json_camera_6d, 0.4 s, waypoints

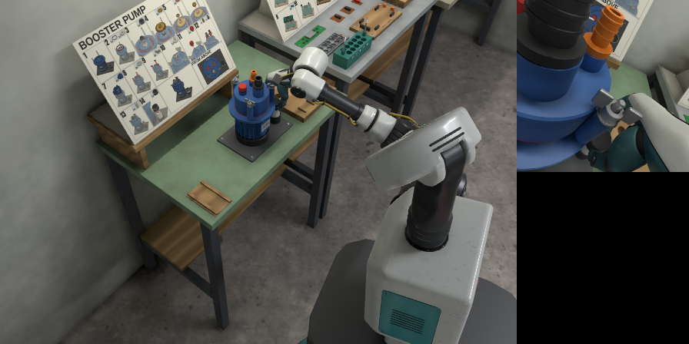R 51 -210 1511, -9 69 72, -59 -62 52, 29, tips 16 24 124, 24 68 125, 6 67 125, -10 42 56, -22 42 51. Base. Camera 1898, 0 -63 -77
{"arm": {"position": [0.051, -0.210, 1.511], "rotation": [-0.802, 0.383, -0.458, -0.591, -0.620, 0.517], "gripper": 0.029, "thumb": [0.016, 0.024, 0.124], "index": [0.024, 0.068, 0.125], "middle": [0.006, 0.067, 0.125], "ring": [-0.010, 0.042, 0.056], "little": [-0.022, 0.042, 0.051]}, "base": [0.000, 0.000, 0.000]}

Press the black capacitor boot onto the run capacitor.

{"arm": {"position": [0.051, -0.203, 1.520], "rotation": [-0.801, 0.383, -0.459, -0.592, -0.620, 0.515], "gripper": 0.014, "thumb": [0.017, 0.044, 0.118], "index": [0.022, 0.058, 0.122], "middle": [0.006, 0.060, 0.122], "ring": [-0.011, 0.043, 0.056], "little": [-0.021, 0.041, 0.052]}, "base": [0.000, 0.000, 0.000]}
